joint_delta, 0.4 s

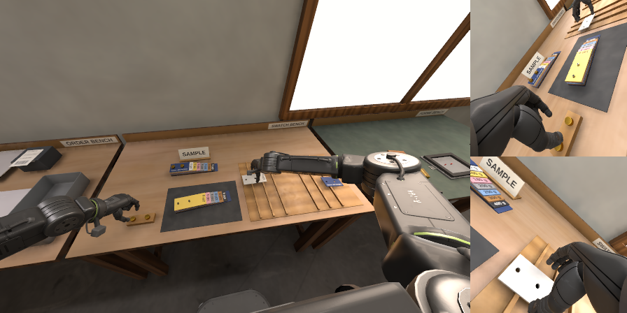R joints 73 45 -101 95 37 -49 75, 574 -188 44, 0 4 -100, 100 0 0, 61, tips 13 2 104, 18 76 105, 3 76 105, -10 77 102, -23 79 90. L joints 94 80 -122 119 63 -29 20, 442 298 95, 0 -1 -100, -86 50 0, 17, tips 13 -19 104, 13 -60 105, 5 -37 63, -8 -34 56, -18 -33 51. Torso joints 797. Base. Camera 134 -14 625, 70 -12 -71, -17 -98 0

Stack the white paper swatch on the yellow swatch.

R491494500491490501510500t500500500i500500500m500500500r500500500l500500500 Lt500500500i500500500m499500500r500500500l500500500
